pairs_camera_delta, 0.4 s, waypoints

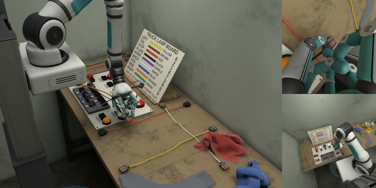R -63 96 1353, 25 96 -12, -81 14 -57, 15, tips 0 -22 152, 25 -8 108, -4 -5 133, -6 16 144, 20 7 93. Base. Camera 894, 1 -84 -54

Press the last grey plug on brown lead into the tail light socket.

position x=+0 y=-87 z=+48 rotation rx=+25.5 ry=-10.5 rz=-0.7 grip=-15 thumb thumb_x=+0 thumb_y=+20 thumb_z=-10 index index_x=+0 index_y=+0 index_z=+1 middle middle_x=+0 middle_y=+0 middle_z=+0 ring ring_x=+5 ring_y=-19 ring_z=-11 little little_x=-1 little_y=+0 little_z=+1 | base forward=+0 left=+0 turn_left=+0.0
